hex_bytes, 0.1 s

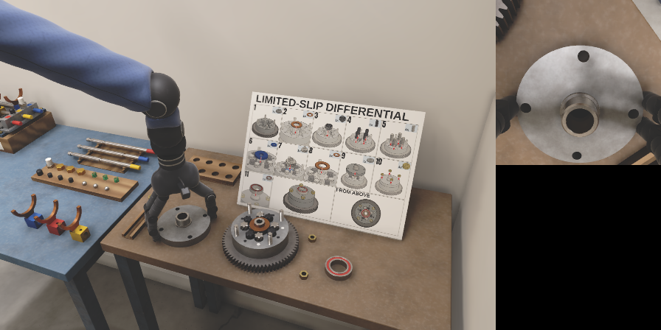R -200 700 775, 0 100 1, -92 0 -39, 126, tips 0 -74 177, 15 74 178, -15 74 178. Base. Camera 1524, -3 57 82, 100 6 0

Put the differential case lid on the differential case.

7FC8017E880080080047A800800800800800800800800800800800800
